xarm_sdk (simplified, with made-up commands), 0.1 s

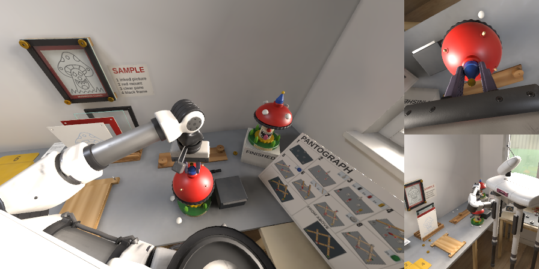R 490 140 1007, -1 0 -100, -28 96 0, 29. Base. Head 18 43. Camera 249 26 1416, 70 23 -68, 31 -95 0
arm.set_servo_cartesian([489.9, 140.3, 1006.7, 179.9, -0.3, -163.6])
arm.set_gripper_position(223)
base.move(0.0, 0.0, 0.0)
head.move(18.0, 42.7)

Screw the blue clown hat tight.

arm.set_servo_cartesian([489.0, 139.9, 1006.7, 179.9, -0.6, -163.5])
arm.set_gripper_position(339)
base.move(-0.1, 0.0, 0.0)
